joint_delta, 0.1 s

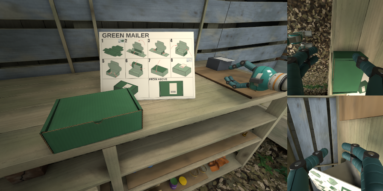R joints 42 86 -85 82 -77 -45 -3, 532 -572 883, 99 -1 -14, -14 0 -99, 30, tips 0 -24 145, 12 23 147, -12 23 147. L joints 138 50 -144 115 -61 36 58, 430 188 953, 10 0 -100, 100 3 10, 78, tips 0 48 146, 12 -47 147, -12 -47 147. Torso joints 480. Base. Head -20 30. Camera 192 -29 1060, 81 -30 -50, -34 -94 0

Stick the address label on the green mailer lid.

R500499500498499500502501t500500500i500500500m500500500 L500499501499501501500501t500500500i500500500m500500500 B506489500
